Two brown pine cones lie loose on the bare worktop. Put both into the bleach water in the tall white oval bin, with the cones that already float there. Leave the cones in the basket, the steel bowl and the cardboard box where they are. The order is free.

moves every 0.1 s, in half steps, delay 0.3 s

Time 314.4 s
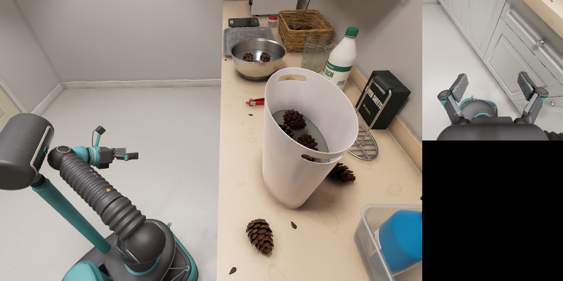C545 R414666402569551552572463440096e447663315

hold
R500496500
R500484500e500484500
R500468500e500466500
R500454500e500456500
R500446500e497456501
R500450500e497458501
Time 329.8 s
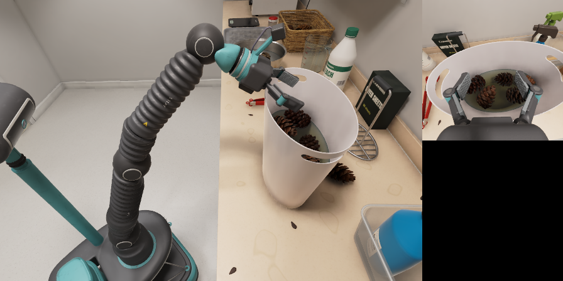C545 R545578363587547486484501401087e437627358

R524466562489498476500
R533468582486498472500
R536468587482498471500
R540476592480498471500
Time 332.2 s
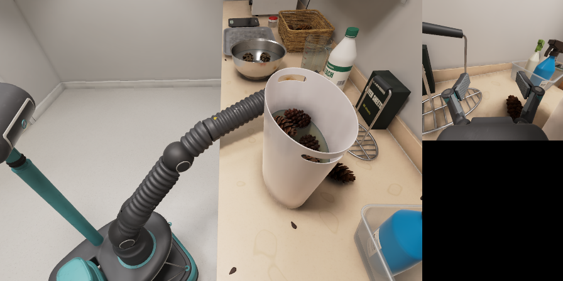C545 R594613380577493437437479425090e466648379

R493524475506510502500
hold
R499502496502502501500
R500500500
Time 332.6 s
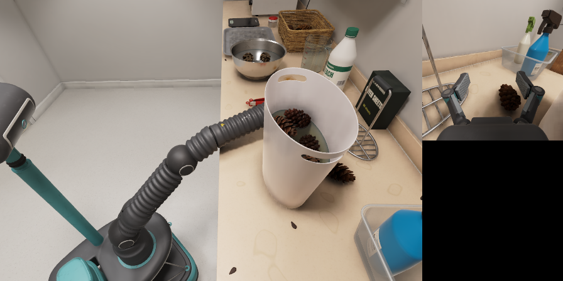C545 R594624368567500425426484434090e468649377

hold
hold
R498504493502502501500
R497512484504506501500
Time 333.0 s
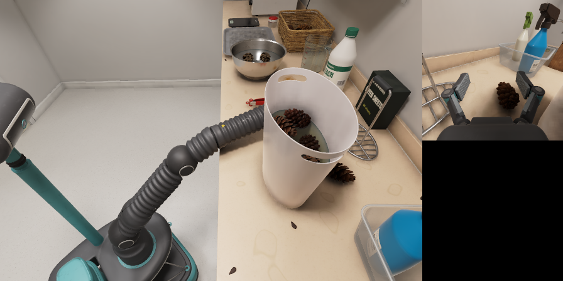C545 R593626366565502424425484436090e469650376

R495520475506510500500
R494528471506510500500
R493534468507512504500
R490534472506512506500
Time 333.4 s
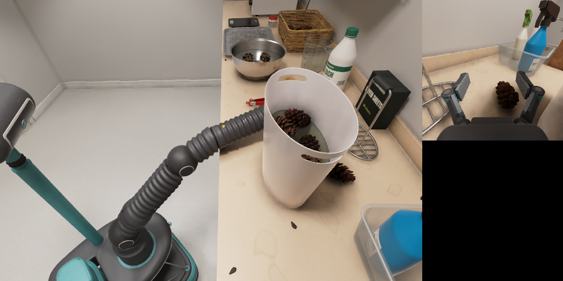C545 R593627365563503423424485437090e469650376

R490536478506510506500
R489534482509510505500
R491532489512508502500
R492528493515508500460
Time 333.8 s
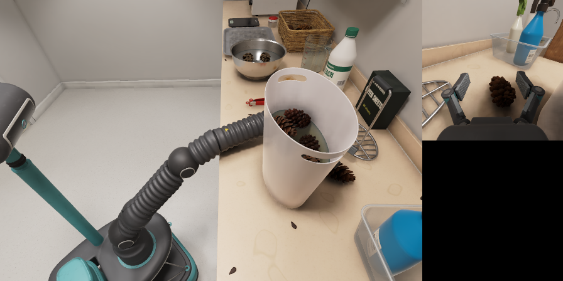C545 R592634359557508418419486443090e470650375

R495518496513504500460
R498512499509502499460
hold
hold
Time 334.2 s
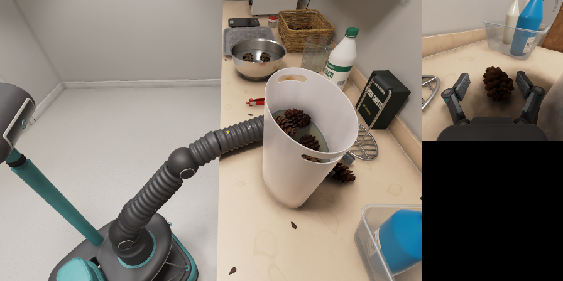C545 R589640356552516416416489447090e470650374

R501502503498498499460
R501502503498498499474
hold
hold
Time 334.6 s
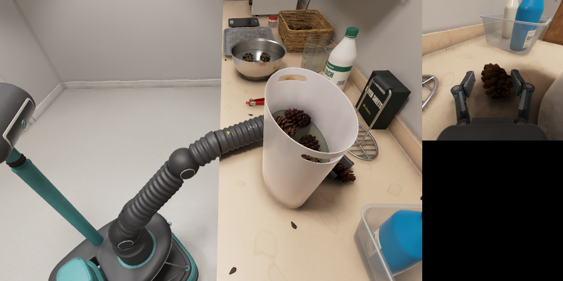C545 R589642356551519416416492447063e470650374

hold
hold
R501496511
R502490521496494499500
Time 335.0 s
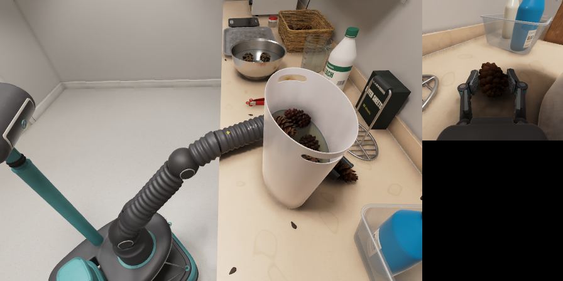C545 R589642356551520416416492447057e470650374

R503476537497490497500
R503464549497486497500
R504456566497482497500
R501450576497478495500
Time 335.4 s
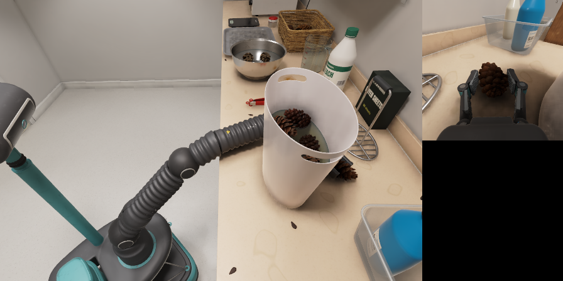C545 R590641358553518417417492445057e470650374

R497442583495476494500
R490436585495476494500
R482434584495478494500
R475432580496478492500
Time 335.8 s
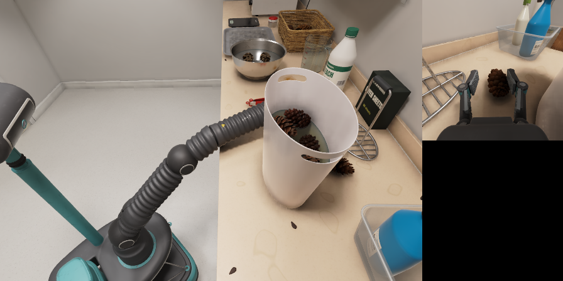C545 R590632371563516424424493436058e468650379

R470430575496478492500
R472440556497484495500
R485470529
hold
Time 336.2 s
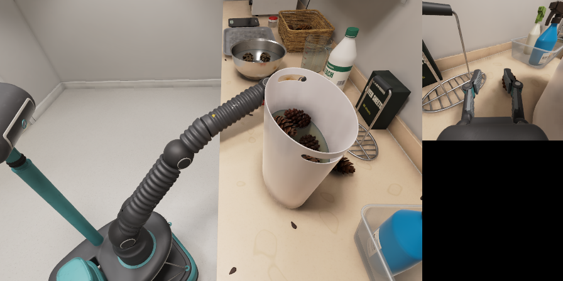C545 R587619389575510435435493424037e464649384

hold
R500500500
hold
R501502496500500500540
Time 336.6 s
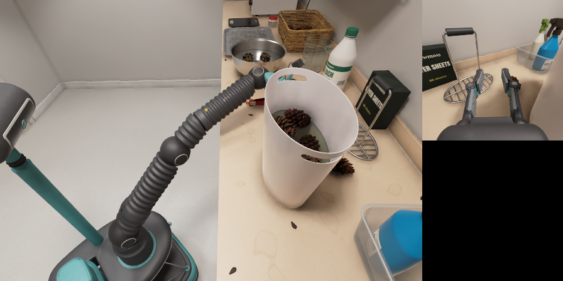C545 R583611396579508440440494420037e462648386

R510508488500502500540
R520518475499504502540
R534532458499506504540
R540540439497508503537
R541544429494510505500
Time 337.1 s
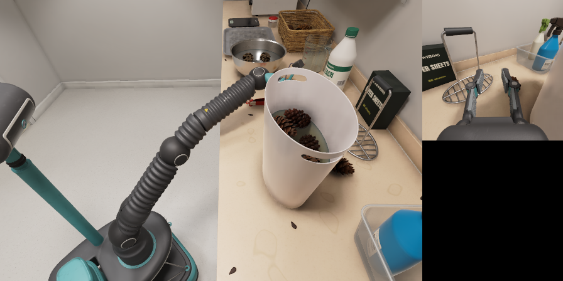C545 R584612394579508439440494421042e463649385

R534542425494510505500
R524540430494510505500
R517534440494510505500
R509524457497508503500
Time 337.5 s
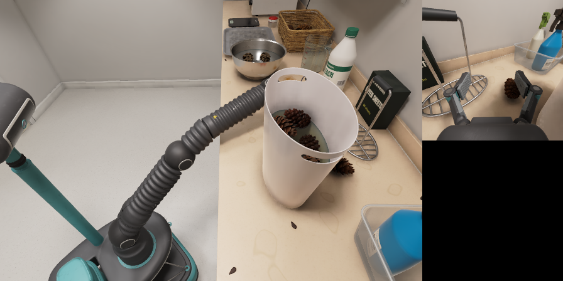C545 R591619383575509435436490424086e467650382

R505514472497506501500
R499504489
R499502497500502500500
hold
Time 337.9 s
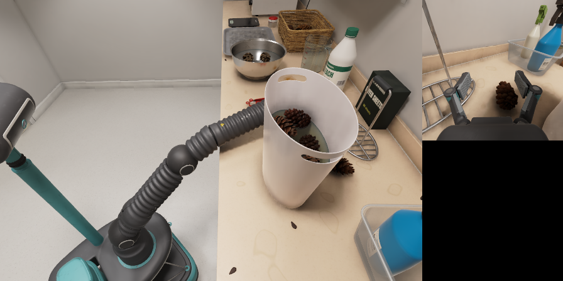C545 R596627371571509430431486429086e469650377

hold
R498506493502502501500
R497512484504506501500
R494518473508510502500
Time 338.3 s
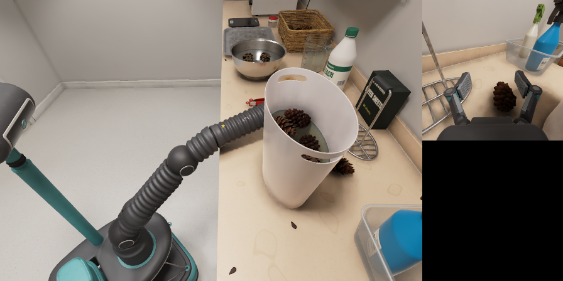C545 R596627369569508428430485430086e469650377

R494524467510512501500
R492530466512512502500
R492536472512512502500
R491536482516510501500
